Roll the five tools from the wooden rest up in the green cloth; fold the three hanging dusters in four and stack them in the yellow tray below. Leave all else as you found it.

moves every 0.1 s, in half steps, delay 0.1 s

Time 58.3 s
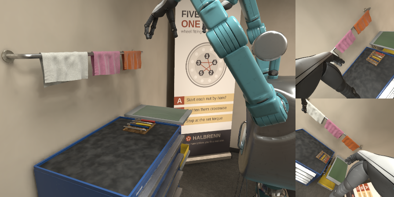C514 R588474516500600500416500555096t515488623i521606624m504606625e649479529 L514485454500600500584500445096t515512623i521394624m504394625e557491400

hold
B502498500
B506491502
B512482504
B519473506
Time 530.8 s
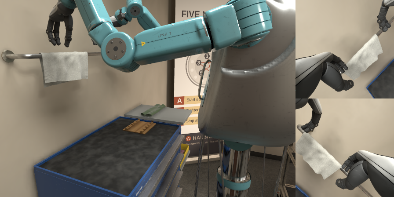C514 R443489479466593514413464534036t515521625i521572625m504572625e533489501 L419489434490599506586512451036t515479624i521428625m504428625e482497388

R446476507e494438481 L442482517e491436504
R450486507 L444494517500500500500
R457498511 L451506518
R464506512e498472486 L459514516500500500500e500480511
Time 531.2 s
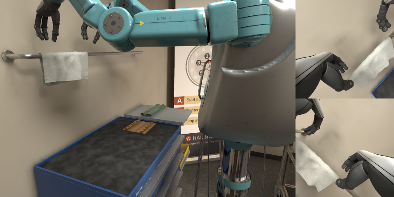C514 R433485481466593513413464534036t515521625i521572625m504572625e531479496 L408486437490599506586511451036t515479624i521428625m504428625e482483390

R472510511e503476492 L468516517
R480506509501500502500e500484491 L475516513497500499500
R486506504e501492493 L482510508
R491504504e503494497 L489508505
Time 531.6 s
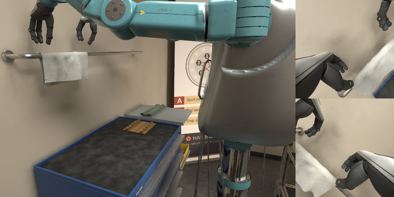C514 R428487482466593514414463534036t515521625i521572625m504572625e531474494 L403489440491599505586510451036t515479624i521428625m504428625e483476393

Re502494499
L498502501
hold
hold
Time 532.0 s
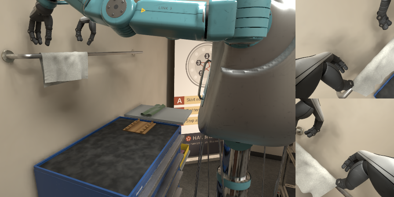C514 R428487483465593514414463534036t515521625i521572625m504572625e531473493 L402490440491599505586511451036t515479624i521428625m504428625e483476394

R500508500 L500506500499498498500
R498514501499498498500 L498514501
R498520501e501502506 L499522503498496496500
R500522500498498496500e501500506 L501526502
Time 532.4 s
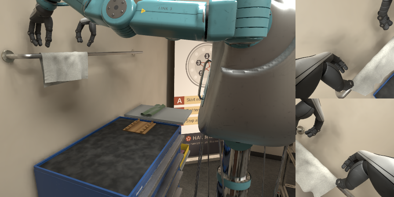C514 R427490483466593513413464533036t515521625i521572625m504572625e531474494 L402493440492600504587509452036t515479624i521428625m504428625e483477394

R500522500e501500506 L498526501498498496500
R498522501499498498500e501502506 L498522501499498498500
R496520502 L496516502
R495518502 L496512502
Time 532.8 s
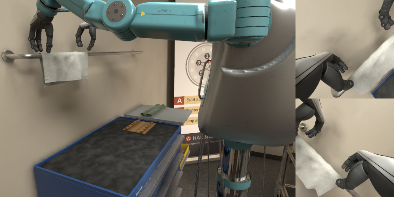C514 R427494483467594512412465533036t515521625i521572625m504572625e531475495 L402497440494600503588507453036t515479624i521428625m504428625e483479394

R494516501 L498508501
R494516501e501500497 L502508499
R494516501e501496497 L504508498
R495514502e502496499 L504508498
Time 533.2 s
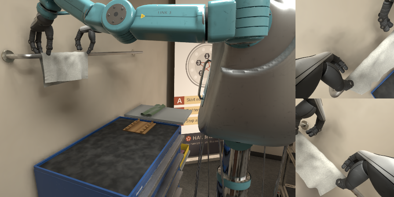C514 R426498483467594512412465532036t515521625i521572625m504572625e531475494 L402499440493600503588507453036t515479624i521428625m504428625e483481394

R496514502e497498497 L504508498
R495512504e499502498 L505508498
R496510502e502498499 L507506497
R498508501e500496500 L508504494
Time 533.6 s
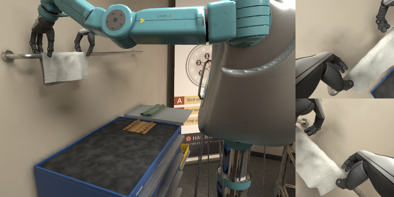C514 R425500483467594512412465532036t515521625i521572625m504572625e531475494 L403501440493600503588508453036t515479624i521428625m504428625e482485393

R498504501 L508504494
R498504501 L509502496
L505502498
hold
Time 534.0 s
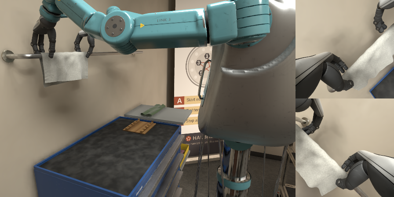C514 R425501484467594512412465532036t515521625i521572625m504572625e531475494 L404501439493600503588508453036t515479624i521428625m504428625e482488391

hold
hold
Rt500505500i500495500m500495500 Lt500495500i500504500m500504500
hold
Rt500505500i500495500m500495500 Lt500495500m500504500
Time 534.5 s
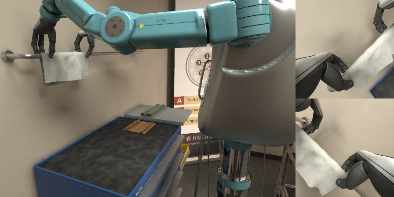C514 R425501484467594512412465532029t515524625i521568625m504569625e531475494 L404501439494600503588507453030t515475624i521431625m504430625e482488391

Rt500505500i500495500m500495500 Lt500496500i500504500m500504500
Rt500505500i500495500m500495500 Lt500496500m500504500
Rt500505500i500495500m500495500 Lt500496500i500504500m500504500
Rt500505500i500494500m500494500 Lt500496500i500504500m500504500
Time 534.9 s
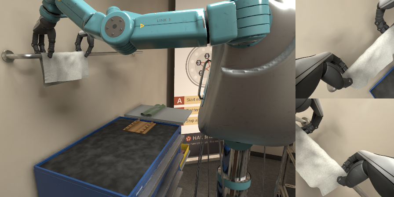C514 R425501484467594512412465533019t515530625i521565626m504564626e531475494 L404501439493600503588507453022t516471624i521434625m504435625e482488391

Rt500505500i500493500m500494500 Lt500496500i500504500m500505500
Rt500505499i500492499m500493499 Lt500496500i500505500m500505500
Rt500507500i500496499m500495499 Lt499495500i500506500m500506500
Rt500504499i500493498m500496498 Lm500501499
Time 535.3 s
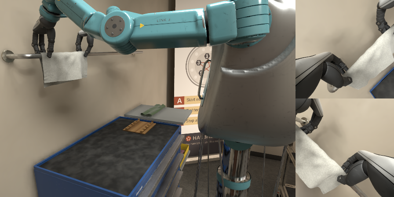C514 R424501484467594512412465532017t515531625i521563627m504562627e531475494 L404501439493600504588508453018t515469625i521436626m504436626e482488391

Rt500509498i500491498m500495498 Lt500497499i500504499m500503499
Rt501513496i499487497m501492497 Lt500491498i500507498m500506498
Rt501515496i499486496 Lt501488496i499510497m500507498
L502504499499500498500t501486496i499511497m500508498
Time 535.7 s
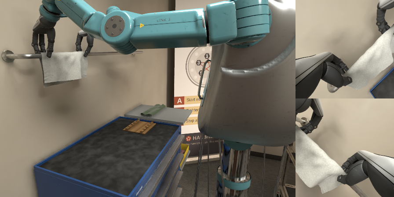C514 R424501484467594512412465533016t516531625i521563627m504562627e531475494 L404501439493600504588508453017t515469625i522436626m504436626e482488391

Rm500492497
hold
hold
R503502497 L503502497
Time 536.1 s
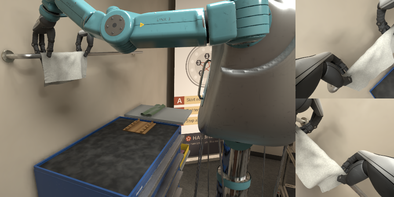C514 R424501484467594512412465533016t516531625i522562627m504561627e531475493 L404501439494600503588507453017t515468625i521437626m503437627e482487391

R503500497
R505498496 L504500498
L504498498
R505496498 L504496498
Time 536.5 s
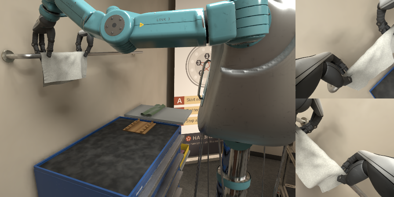C514 R424501484467594512412465533016t516531625i522562627m504561627e531475494 L404500439494600503588507453017t515468625i521437626m503437627e482487391

R505494498
R506494495 L504496498m501507497
R506494495 L504498498
R505494496 L504500498t500494498i500506498m501505498
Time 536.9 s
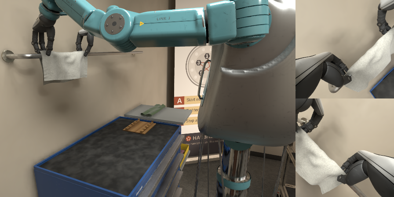C514 R425500484467594512412465533015t516532625i522562627m504561627e531474494 L404499439493600503588507453008t516463624i521440626m504439626e482486392

L503502497
R502502499t500508497i499491497m500495498 L501504497t500499500
R500506500499500498500 L499504498
R500504500t500503499i500495499 Lt500498500i500504499
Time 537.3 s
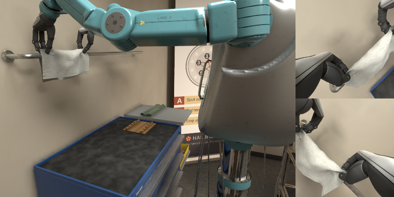C514 R425498483467594512412465532002t516540623i521555625m504557625e531473494 L404498439493600504588507453004t516460623i521442625m504441625e482485392

R502502499t500504499m500496499 L502502499t500497499i500504499m500503499
Rt500505498i500494498 L502500499t500496499i500505499m500503499
R502500499t500506498 L502500499t500495499
R504500498i499494497m501495498 L502498499t500496499i499505499m500503499
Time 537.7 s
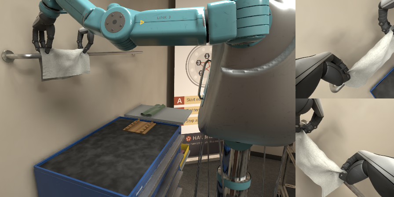C514 R425498483467594512412465533000t516540623i521554625m504557626e531473494 L404498439494600503588507453001t516458623i521443625m504442625e482485392

R504498498 Lt500496498i499505498m500503499
L500498500t500496498i499506498m500503499
R502498499t501506498m500497499 L500498500
R500498500i500494498 L500496500t501495499
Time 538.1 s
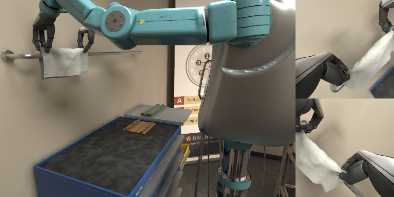C514 R426498483467594512412465532000t515540623i521554624m504554624e531473495 L405497439494600503588507453000t515458622i521444625m504445624e482484392

R500496500 L500494500
hold
R502496499 L500496500
R502496499 L500496500
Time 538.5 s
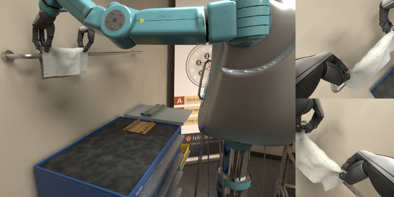C514 R426497483467594512412465532000t516540623i521554625m504554624e531473495 L405496439494600503588507453000t515458623i521444625m504445624e482484392

R500496500 L500496500m500502500
R500496500 L500496500
R502496499 L500496500t501495498
R502496499 L500496500i500506498
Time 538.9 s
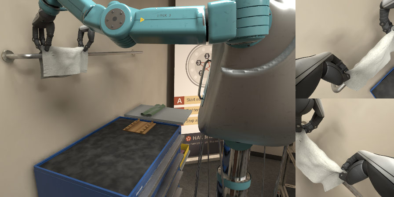C514 R426496483467594512412465533000t516540623i521554625m504554624e531472495 L405495439494600503588507453000t515458623i521444625m504446624e482483392

hold
R500498500 L500498500
hold
hold
